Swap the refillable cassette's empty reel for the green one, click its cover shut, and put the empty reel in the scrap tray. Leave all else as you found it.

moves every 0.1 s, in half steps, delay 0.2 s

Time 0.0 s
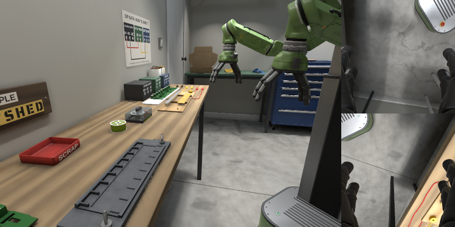C518 R571537509494600492402493484126t518426647i518574647m482574647r482426647e645500493 L590537408495599511599506486126t518574647i518426647m482426647r482574647e668493405

R502498499 L502498499
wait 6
B502501498
B507502492
B514504483
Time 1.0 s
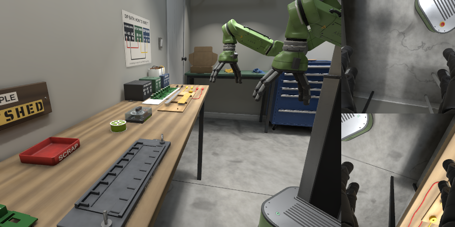C518 R572537509494599492401493484126t518426647i518574647m482574647r482426647e645500493 L590537409495599511599506486126t518574647i518426647m482426647r482574647e668493405

R501500497 L501502497 B523506474
B531509465
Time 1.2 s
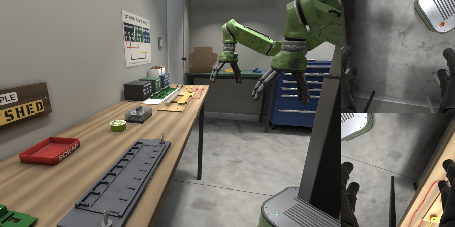C518 R571537511494599492401493487126t518426647i518574647m482574647r482426647e644500492 L586537410495599511598506483126t518574647i518426647m482426647r482574647e665493403

B538510457
B544511449
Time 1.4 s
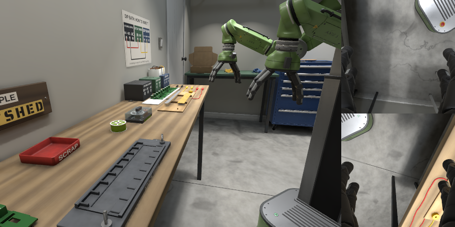C518 R570537512493599492401493491126t518426647i518574647m482574647r482426647e641500490 L581537410496599511598506479126t518574647i518426647m482426647r482574647e658494400

B549512443
B554513438
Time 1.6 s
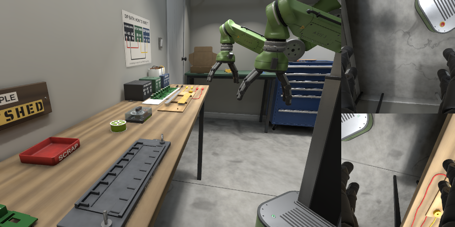C518 R567537513493599493400493498126t518426647i518574647m482574647r482426647e637500487 L571537411497599512596506472126t518574647i518426647m482426647r482574647e647494396

B557514434
B560514431
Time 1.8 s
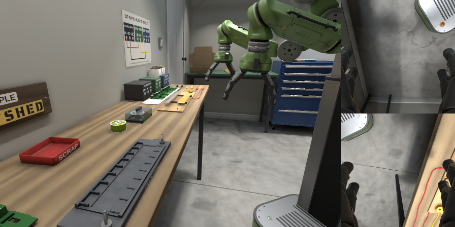C518 R564537517492599494401493510126t518426647i518574647m482574647r482426647e632500484 L556537415498599512592506461126t518574647i518426647m482426647r482574647e634493393

B561515430
B562515430
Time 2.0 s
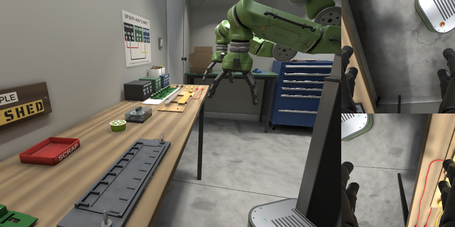C518 R562537520492599494402493517126t518426647i518574647m482574647r482426647e626500481 L547538419499599512589506454126t518574647i518426647m482426647r482574647e619493390

B561514430
B558513432
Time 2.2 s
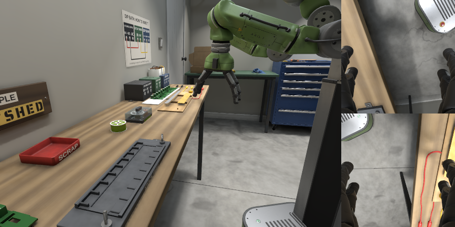C518 R559537523491599495404493527126t518426647i518574647m482574647r482426647e619500478 L533538424501599512584506446126t518574647i518426647m482426647r482574647e602493388

B555513436
B551513441
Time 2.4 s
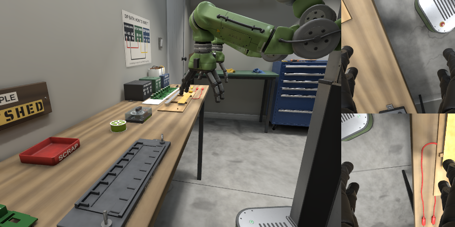C518 R557537528491600496408493539126t518426647i518574647m482574647r482426647e612500476 L519538433502599512576506436126t518574647i518426647m482426647r482574647e587493389

B547512446
B541511452
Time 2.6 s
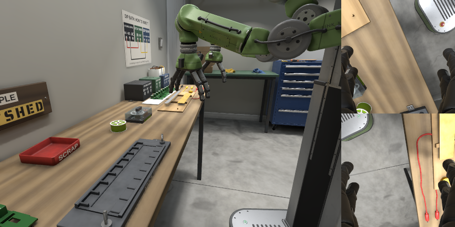C518 R556538532491600497412493546126t518426647i518574647m482574647r482426647e606500475 L510538441503599512571506429126t518574647i518426647m482426647r482574647e573493390

B535509460
B527507469
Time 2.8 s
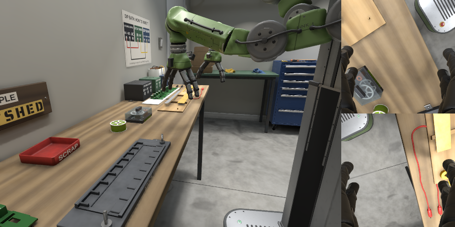C518 R555537535490600497414493551126t518426647i518574647m482574647r482426647e601500475 L505538445504599511567506426126t518574647i518426647m482426647r482574647e562493393

B520506477
B511504486
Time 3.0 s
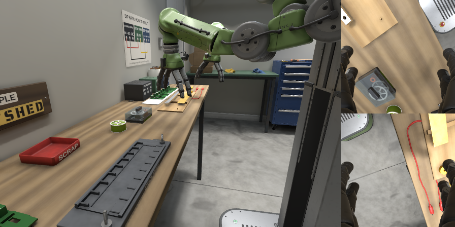C518 R554538537490600498417493556126t518426647i518574647m482574647r482426647e598500475 L499538451505599511562506422126t518574647i518426647m482426647r482574647e555493395

hold
hold
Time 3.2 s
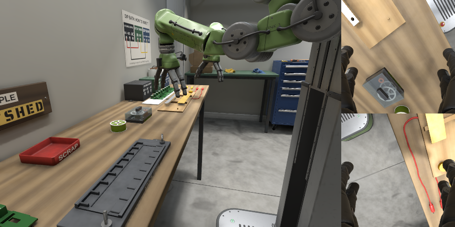C518 R554538538490600498418493557126t518426647i518574647m482574647r482426647e596500475 L497538453505599511561506421126t518574647i518426647m482426647r482574647e551493396

hold
hold
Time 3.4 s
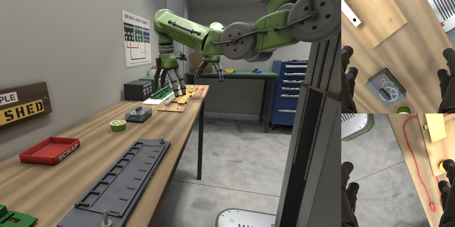C518 R555537538490599498418493557126t518426647i518574647m482574647r482426647e596500475 L498537453504599511561506421126t518574647i518426647m482426647r482574647e551494396

hold
hold
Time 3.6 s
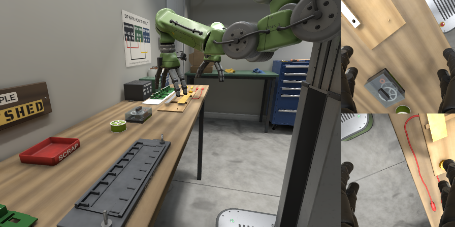C518 R555537538490599498418493557126t518426647i518574647m482574647r482426647e596500475 L498537453504599511561506421126t518574647i518426647m482426647r482574647e551493396

hold
hold
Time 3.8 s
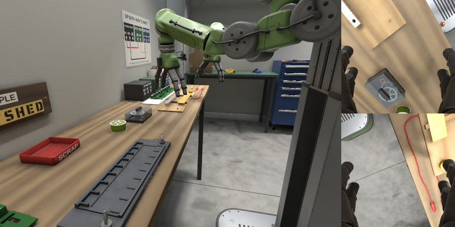C518 R555538538490600498418493557126t518426647i518574647m482574647r482426647e596500475 L498538453505599511561506421126t518574647i518426647m482426647r482574647e551493396

hold
R477500493501482502500t500504500i500496500m500496500r500504500 L486502480499524503500t500496500i500504500m500504500r500496500
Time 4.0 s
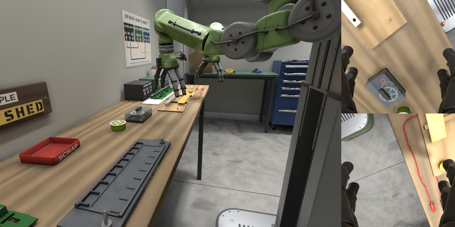C518 R554538538490600498418493557126t518426647i518574647m482574647r482426647e596500475 L498538453505599511561506421126t518574647i518426647m482426647r482574647e551493396

R447502485501460502500t500509500i500491500m500491500r500509500e486492515 L466506462501548506500t500490500i500510500m500510500r500490500e492496498
R423504459500438504500t500512500i500489500m500489500r500511500 L445508446501572509500t500488500i500512500m500512500r500488500
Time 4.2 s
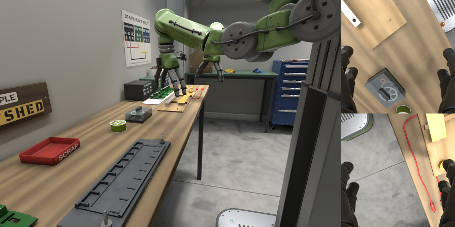C518 R551538537490599498414492550126t518429647i518571647m482571647r482429647e595500475 L496538450504599510552507415126t518571647i518429647m482429647r482571647e551493396

R413504430500424504500t500510500i500489500m500489500r500511500 L436510438499588510500t500490500i500511500m500511500r500489500
R413506407501416506500t500507500i500489500m500489500r500511500 L437512432499596510500t500493500i500511500m500511500r500489500
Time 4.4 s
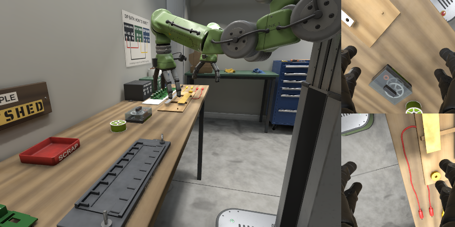C518 R543538532490599495404492528110t518437647i518563647m482563647r482437647e594499477 L490539445504599510526508404109t518563647i518437647m482437647r482563647e549492394

R417504398501416506500t500505500i500490500m500490500r500510500 L442510437499596510500t500495500i500510500m500510500r500490500
R421506400501412509500t500505500i500496500m500496500r500504500 L447508441499596510500t500495500i500504500m500504500r500496500
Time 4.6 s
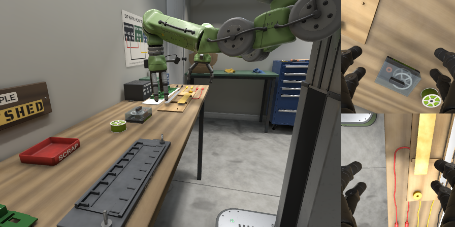C518 R535539525490599493401491505101t518441647i518558647m482558647r482442647e593500476 L484540440504600508500508400101t518559647i518442647m482442647r482558647e546490393

R420504410500408512500t500506500i500496500m500496500r500504500 L448506442499598510500t500494500i500503500m500503500r500497500
R415506418498404513500t500500501i500492500m500492500r500508500 L452506449498598508500t500500501i500508500m500508500r500492500
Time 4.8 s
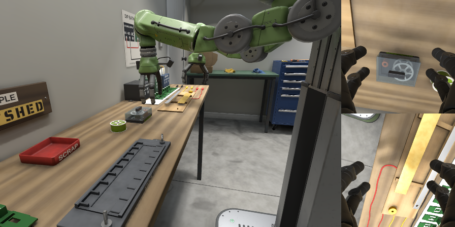C518 R527540515491599491404488474093t518444647i518553647m482553647r482447647e591501475 L478541433504600507466508406093t518556647i518447647m482447647r482553647e543489392

R412506422499402514500t500514500i500471497m500471497r500529497 L455508455498598508500t500486500i500530497m500530497r500470497
R413506423498400517500t500501500i500500499m500500499r500500499 L457508458497598506500t500499500i500500499m500500499r500500499
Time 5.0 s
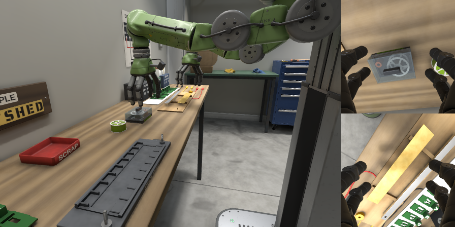C518 R516541504491599487424484437086t518446648i518548647m482548647r482452647e587502476 L472542427503600505429506430086t518554648i518452647m482452647r482548647e540487391

R417504426498402517500t500500499e444504507 L460506459497596506500t500500499i500491500m500491500r500509500e476470495
R423504432499402519500 L467504464497598506500e479478496
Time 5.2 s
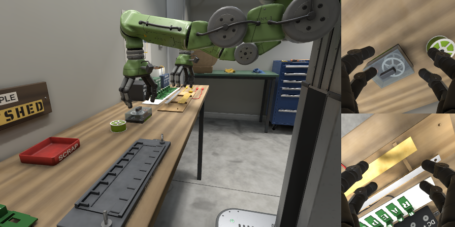C518 R507542496491598483452480414073t518451648i518541646m482541646r482459646e582504477 L467543422502600503409504458073t518548647i518460646m482460646r482540646e538485390

R430502436500402523500e464510502 L475504473498594504500e481492499
R434504439500402523500e477502500 L487512501497576502500e484512509
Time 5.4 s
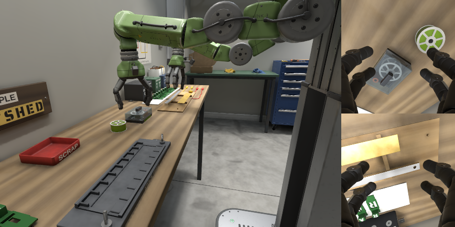C518 R500542491491598480477479405084t518449647i518549646m482549646r482452646e575504478 L464544420501600502401502483084t518551647i518451647m482451647r482549647e535482390

R433500442500402523500e474488499 L497512530498556504500e490510518
R437502449501402525500 L508518546499530503500
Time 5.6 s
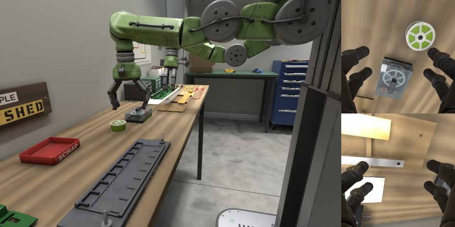C518 R492543483490597477522479405085t518449647i518550646m482550646r482450646e571504478 L462545420501600500402501517086t518551647i518449647m482449647r482551647e533483390

R443502454500404528500 L512514548
R450504455499404531500r500499501 L509508532
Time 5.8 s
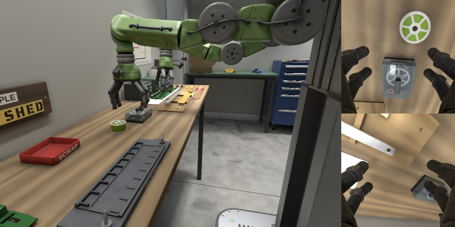C518 R485543477491596473556483419085t518449647i518550646m482550646r482450646e565502477 L463547425501600500403501526086t518551647i518449647m482449647r482551647e533484392

R455504455499408531500i500501501 L506502510500500500500
R458504444501422525500
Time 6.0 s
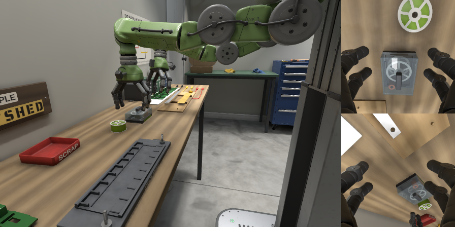C518 R481544474491595471576487436085t518449647i518550646m482550646r482449646e560503477 L463548428501600500403501526086t518551647i518449647m482449647r482551647e533484394

R462508434501444518500
R472512436500470512500
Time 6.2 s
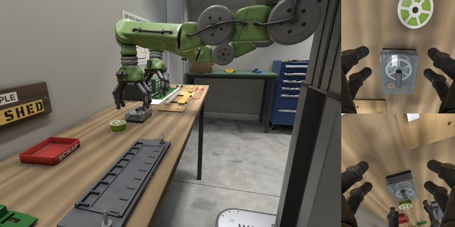C518 R475544466492594468594497466087t518449647i518551647m482550646r482449647e556503476 L464548428501600500403501526086t518551647i518449647m482449647r482551647e533484394

R482510446
R493506469
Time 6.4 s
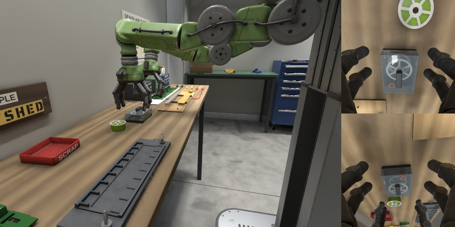C518 R473546461492594467597499474087t518449647i518551647m482550646r482449647e553503474 L464548428501600500403501526086t518551647i518449647m482449647r482551647e533484394

R500500488500500500500
hold
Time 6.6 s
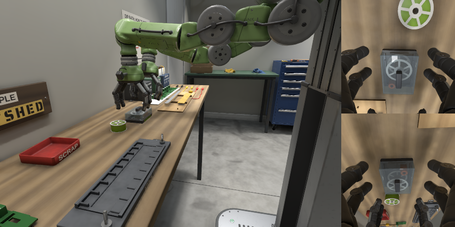C518 R471547457492594467597500474087t518449647i518551647m482550646r482449647e553503473 L464548427501600500403501526086t518551647i518449647m482449647r482551647e533484394

R503498501
L502500499
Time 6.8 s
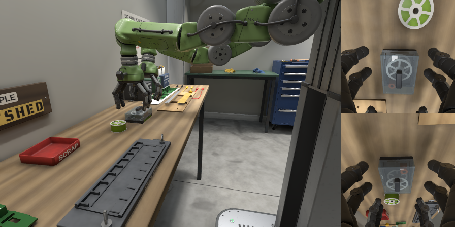C518 R472546457492594467597499475087t518449647i518551647m482550646r482449647e552503472 L464548428501600500403501526086t518551647i518449647m482449647r482551647e533484394

hold
hold
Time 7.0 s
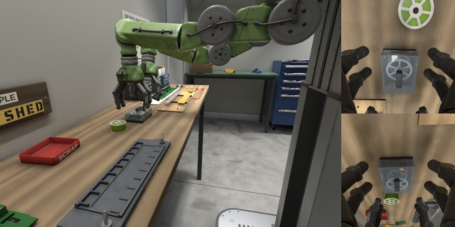C518 R472547457492594467597499475087t518449647i518551647m482550646r482449647e552503473 L464548428501600500403501526086t518551647i518449647m482449647r482551647e533484394

R504498500 L503498498
hold
hold
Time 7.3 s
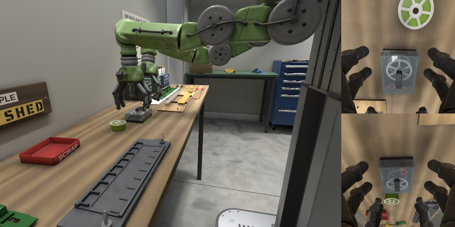C518 R472547457492594467597499475087t518449647i518551647m482550646r482449647e553503473 L464548427501600500403501526086t518551647i518449647m482449647r482551647e533484394

hold
R496510486 L505510516
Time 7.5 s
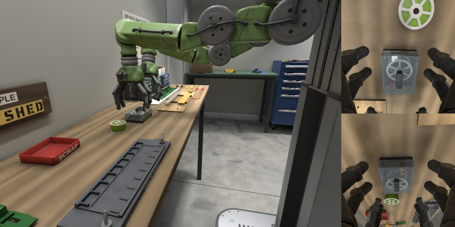C518 R472547457492594467597499475087t518449647i518551647m482550646r482449647e553503473 L464548427501600500403501526086t518551647i518449647m482449647r482551647e533484394

R491524473 L508524533
R487538466501500502500m500501501 L507542540499500503500
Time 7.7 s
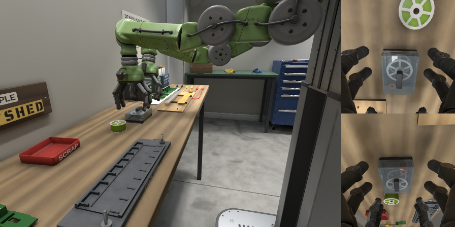C518 R471547456492594467597499475087t518449647i518551647m482550646r482449647e552503472 L464549428501600500403501526086t518551647i518449647m482449647r482551647e533485394

R489544465 L505552536
R492542470 L505550520
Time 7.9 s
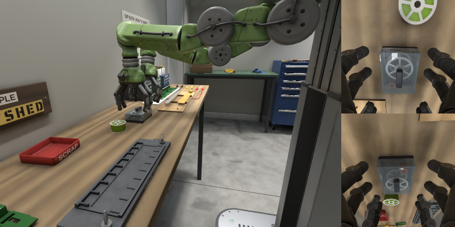C518 R470550454492594467597499475087t518449647i518551647m482550646r482449647e552504471 L464552432501600500403501526086t518551647i518449647m482449647r482551647e533486397

R496534481 L504536507
R498520489 L504526500
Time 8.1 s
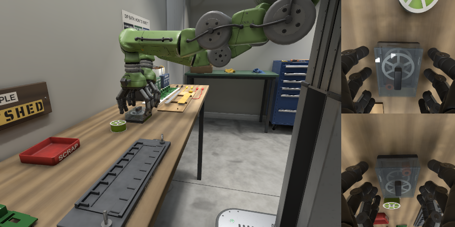C518 R469556450492594467597500475086t518449647i518551647m482551647r482449647e551505470 L465559436500600499403500526086t518551647i518449647m482449647r482551647e532488398

L503518498
hold
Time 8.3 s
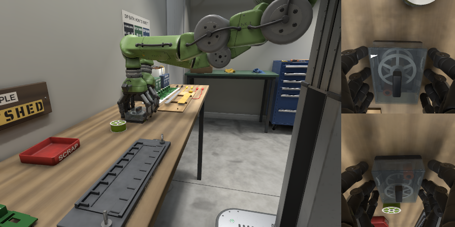C518 R468558449492594467597500475086t518449647i518551647m482551647r482449647e551506469 L465561436500600499403500526086t518551647i518449647m482449647r482551647e532490398

hold
hold
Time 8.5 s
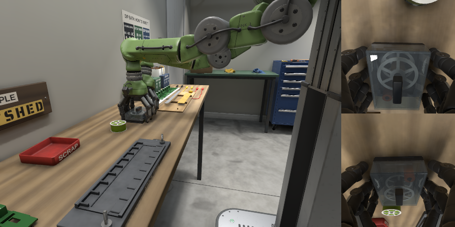C518 R468559448491594467597500475086t518449647i518551647m482551647r482449647e551506469 L465562436500600500403500526086t518551647i518449647m482449646r482551647e532490398

R502498499t500503500i500498500m500498500r500502500 L502502499t500495500i500503500m500503500r500497500
R502496499t500508500i500493500m500493500r500507500 L502498499t500489500i500509500m500509500r500492500
